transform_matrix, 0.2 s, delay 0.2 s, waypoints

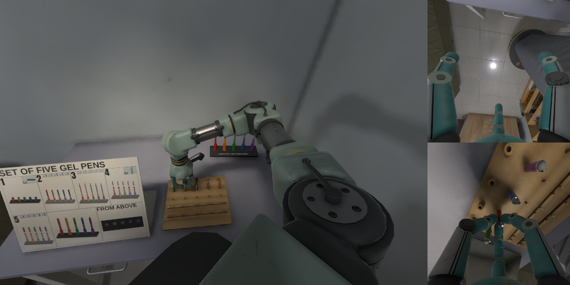R 460 -261 60, 1 0 -100, -77 64 0, 8, tips 0 -11 147, 10 6 147, -11 6 147. L 359 269 369, 0 0 -100, 0 -100 0, 142, tips 0 82 147, 71 -41 147, -71 -41 147. Base. Head -45 42. Camera 85 -59 667, 52 -52 -67, -71 -71 0
right matrix: -0.636 -0.772 0.005 0.460 -0.772 0.636 0.001 -0.261 -0.004 -0.004 -1.000 0.060; gripper: 0.008; thumb: 0.000 -0.011 0.147; index: 0.010 0.006 0.147; middle: -0.011 0.006 0.147
left matrix: 1.000 -0.004 0.002 0.359 -0.004 -1.000 0.005 0.269 0.002 -0.005 -1.000 0.369; gripper: 0.142; thumb: 0.000 0.082 0.147; index: 0.071 -0.041 0.147; middle: -0.071 -0.041 0.147
base: 0.000 0.000 0.000
head: -0.783 0.734

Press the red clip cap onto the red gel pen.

right matrix: -0.636 -0.772 0.005 0.460 -0.772 0.636 0.001 -0.261 -0.004 -0.004 -1.000 0.061; gripper: 0.000; thumb: 0.000 0.004 0.138; index: -0.008 -0.004 0.134; middle: 0.008 -0.005 0.134
left matrix: 1.000 0.000 0.003 0.359 0.000 -1.000 0.000 0.269 0.003 0.000 -1.000 0.369
head: -0.780 0.735
